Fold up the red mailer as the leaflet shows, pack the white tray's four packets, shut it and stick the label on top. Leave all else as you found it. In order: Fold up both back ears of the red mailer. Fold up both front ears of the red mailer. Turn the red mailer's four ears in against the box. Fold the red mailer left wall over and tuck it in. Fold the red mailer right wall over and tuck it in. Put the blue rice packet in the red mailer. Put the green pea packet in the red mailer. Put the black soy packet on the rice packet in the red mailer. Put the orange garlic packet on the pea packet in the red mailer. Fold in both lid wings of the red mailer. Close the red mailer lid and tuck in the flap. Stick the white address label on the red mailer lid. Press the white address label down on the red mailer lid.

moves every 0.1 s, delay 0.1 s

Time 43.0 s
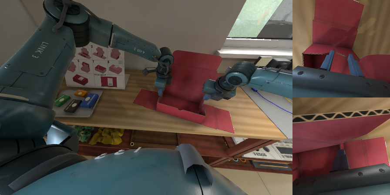C546 R578592340506592539593508465003e619533259 L522595354507598516536483592042e450512328 E521546

R497497500507501490500 L499510499
R498506498
R498520493 L499510499498500501500
R495532488
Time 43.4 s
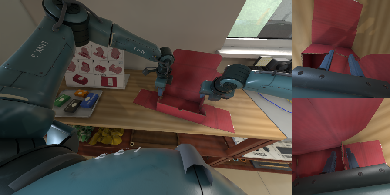C546 R577591339518587547593500464030e618530260 L522595354507598518536481591043e451511328 E521546

R494538485
R495537486e502517499
R501527491e502510498
R505516495
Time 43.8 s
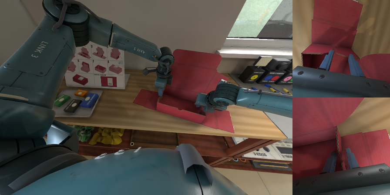C546 R575605333518587547593500464030e619537259 L522595354507598517536481591044e451511328 E521546

R505508498
hold
hold
R502502501500501500470
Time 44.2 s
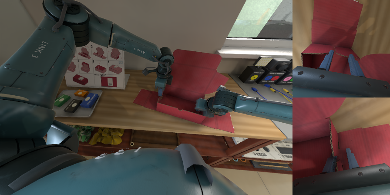C546 R576609332518586547594500465030e620539258 L522595354507598517536481591044e451511328 E521546

hold
hold
hold
R498502502
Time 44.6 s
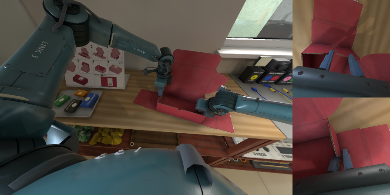C546 R577609332519586547593499464007e620539258 L522595354507598517536481591044e451511328 E521546

hold
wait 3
R502506500
R501509499 L498509499
L499503498
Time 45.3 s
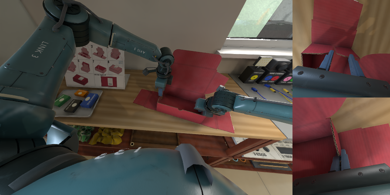C546 R576609332519586547593499463003e619539259 L522595354507598517536481591044e451511328 E521546

L501495498
L502487498e500492497
L499483501499503500460e496489496
L481491506499517502460e479499500
